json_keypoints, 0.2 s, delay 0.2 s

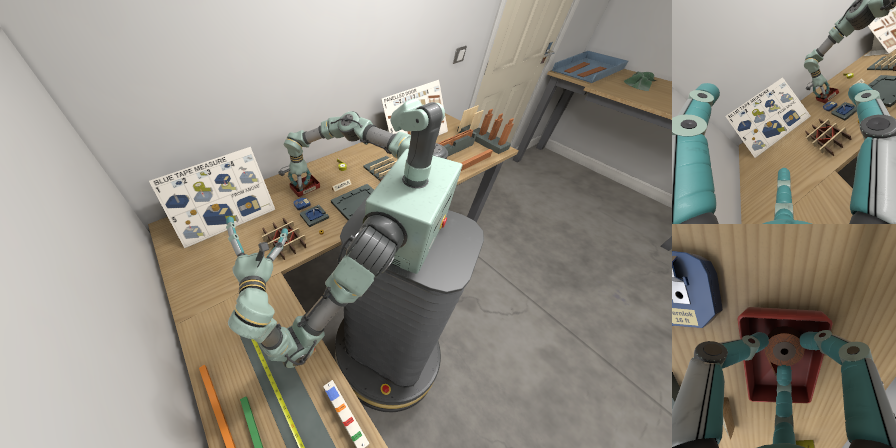R 644 -249 30, 0 0 -100, 62 -78 0, 40, tips 0 -28 146, 25 14 146, -23 14 146. L 340 320 373, 66 -75 -7, -75 -66 3, 142, tips 0 82 147, 71 -41 147, -71 -41 147. Base. Camera -136 648 979, 37 -58 -73, -86 -52 -3
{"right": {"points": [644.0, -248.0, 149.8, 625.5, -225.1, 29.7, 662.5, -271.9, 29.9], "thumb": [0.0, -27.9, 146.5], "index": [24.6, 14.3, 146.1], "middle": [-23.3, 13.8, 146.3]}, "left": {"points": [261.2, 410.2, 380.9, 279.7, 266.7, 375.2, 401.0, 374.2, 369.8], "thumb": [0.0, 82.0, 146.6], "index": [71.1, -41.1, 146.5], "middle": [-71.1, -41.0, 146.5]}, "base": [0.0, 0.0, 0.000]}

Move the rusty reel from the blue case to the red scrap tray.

{"right": {"points": [643.9, -247.9, 149.6, 623.3, -222.5, 29.5, 664.5, -274.5, 29.7], "thumb": [0.0, -32.3, 146.9], "index": [27.9, 16.5, 146.3], "middle": [-26.6, 16.1, 146.5]}, "left": {"points": [261.1, 410.0, 380.9, 279.7, 266.5, 375.1, 401.0, 374.0, 370.0]}, "base": [0.1, 0.0, 0.000]}
